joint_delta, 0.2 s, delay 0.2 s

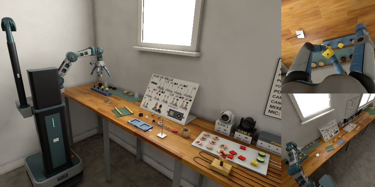R joints 100 1 29 59 1 92 -45, -54 -598 1099, 0 0 -100, 55 -84 0, 24, tips 0 -22 157, 107 0 151, 0 20 158, -107 0 151. Torso joints 589. Base. Camera -1748 421 1558, 68 -66 -33, -69 -72 2

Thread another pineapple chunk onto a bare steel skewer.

R500500500499500500500485t500504498i500500500m500493497r500500500 B530500498
